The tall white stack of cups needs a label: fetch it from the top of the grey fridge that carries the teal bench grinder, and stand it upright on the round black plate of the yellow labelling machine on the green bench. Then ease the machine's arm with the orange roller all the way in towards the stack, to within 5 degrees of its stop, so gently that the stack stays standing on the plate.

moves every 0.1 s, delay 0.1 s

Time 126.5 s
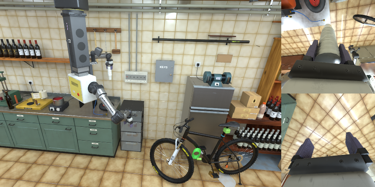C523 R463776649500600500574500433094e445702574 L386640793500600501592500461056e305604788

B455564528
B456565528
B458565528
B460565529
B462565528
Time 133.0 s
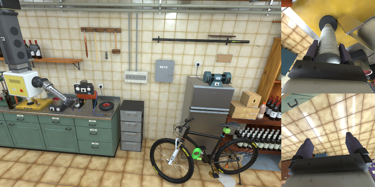C523 R282776725500600500597500475094e300702650 L047761833500600500580500560056e042665767

L500501501
hold
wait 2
L500501500
L500503501
L500505501
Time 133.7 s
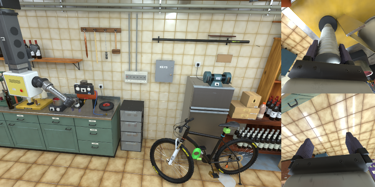C523 R282776725500600500597500475094e300702650 L047762833500600500580500560056e043666768

L500505501
L500505500
L500505501500501499500
L500505501
L500504500500500500500
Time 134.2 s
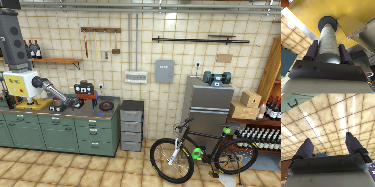C523 R282776725500600500597500475094e300702650 L047764833500600500580500560056e044668769

L500503500
L500502500
L500503500
L500504500
L500500500
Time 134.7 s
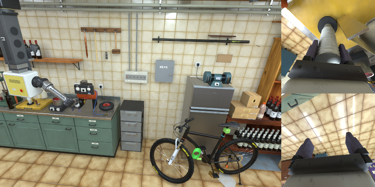C523 R282776725500600500597500475094e300702650 L047766833500600500580500560056e045669769

L501500499
hold
hold
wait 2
L500500500500500500520
hold
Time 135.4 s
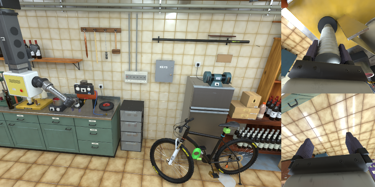C523 R282776725500600500597500475094e300702650 L047766833500600500580500560056e044669769

hold
hold
hold
hold
L500498500
